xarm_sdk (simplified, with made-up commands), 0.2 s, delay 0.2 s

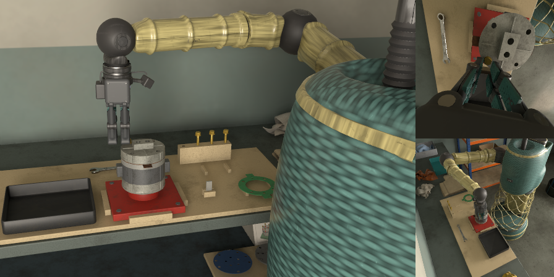R 693 27 180, 1 1 -100, -82 57 0, 18. Base. Camera -247 658 642, 66 -65 -38, -69 -72 3
arm.set_servo_cartesian([693.4, 27.0, 179.7, -179.8, 0.5, -125.0])
arm.set_gripper_position(140)
base.move(0.0, 0.0, 0.0)

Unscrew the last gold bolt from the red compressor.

arm.set_servo_cartesian([701.9, 11.8, 180.1, -180.1, 0.8, -173.5])
arm.set_gripper_position(205)
base.move(0.1, 0.0, 0.0)
